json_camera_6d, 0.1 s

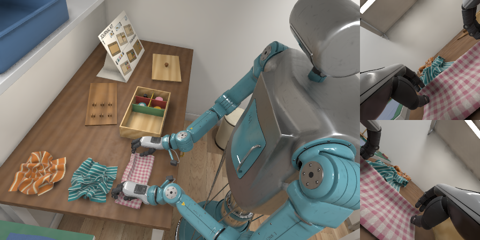R -184 143 998, -61 52 60, -78 -52 -34, 21, tips 15 29 125, 21 65 126, 4 65 126. L -217 285 848, -61 50 61, 78 52 35, 20, tips 15 -29 125, 21 -64 125, 4 -64 125. Base. Camera 853, 14 -70 -70
{"right": {"position": [-0.184, 0.143, 0.998], "rotation": [-0.137, 0.680, -0.720, -0.781, -0.521, -0.344], "gripper": 0.021, "thumb": [0.015, 0.029, 0.125], "index": [0.021, 0.065, 0.126], "middle": [0.004, 0.065, 0.126]}, "left": {"position": [-0.217, 0.285, 0.848], "rotation": [0.138, -0.690, 0.711, 0.777, 0.520, 0.354], "gripper": 0.020, "thumb": [0.015, -0.029, 0.125], "index": [0.021, -0.064, 0.125], "middle": [0.004, -0.064, 0.125]}, "base": [0.000, 0.000, 0.000]}

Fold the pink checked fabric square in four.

{"right": {"position": [-0.184, 0.142, 0.997], "rotation": [-0.136, 0.680, -0.720, -0.781, -0.521, -0.344], "gripper": 0.021, "thumb": [0.015, 0.029, 0.125], "index": [0.021, 0.065, 0.125], "middle": [0.004, 0.065, 0.125]}, "left": {"position": [-0.217, 0.283, 0.846], "rotation": [0.138, -0.690, 0.711, 0.777, 0.520, 0.354], "gripper": 0.020, "thumb": [0.015, -0.029, 0.125], "index": [0.021, -0.064, 0.125], "middle": [0.004, -0.065, 0.126]}, "base": [0.000, 0.000, 0.000]}
